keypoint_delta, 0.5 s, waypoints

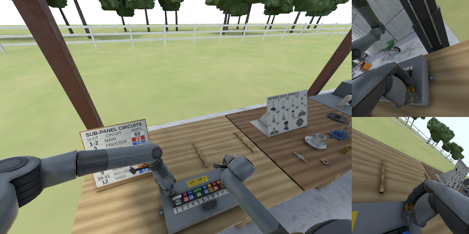R 267 636 367, -1 100 1, 33 0 94, 17, tips 18 29 123, 25 63 125, 6 64 125, -14 42 56. L -50 635 261, 1 100 1, -76 0 65, 15, tips 18 -32 124, 25 -61 124, 6 -66 124, -14 -43 56. Base. Camera 707, 0 61 79, 100 0 0

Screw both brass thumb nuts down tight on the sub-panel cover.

R501500500503500516501500484t501517494i499490497m500490496r500500500 L505500503527501497472501502t499481494i499506498m500509497r500501500 B500500500
